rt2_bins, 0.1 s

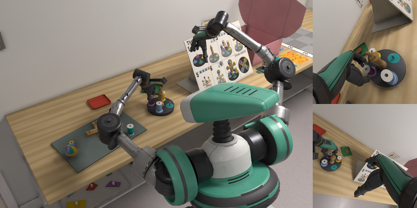R 573 -168 323, 0 0 -100, 100 0 0, 96, tips 15 -12 123, 21 106 124, 4 106 125, -13 107 122, -28 104 102. L 691 30 67, 1 -1 -100, -80 59 -2, 33, tips 15 -23 124, 24 -72 126, 6 -71 125, -10 -40 63, -22 -40 55. Base. Camera -442 521 960, 72 -33 -61, -42 -91 -1

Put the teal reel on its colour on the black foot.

0 128 128 128 128 128 128 0 128 128 128 128 128 128 128 128 128 128 128 128 128 128 128 126 130 135 128 128 125 165 128 128 128 128 128 128 128 128 128 128 128 129 128 127 129 128 128 128
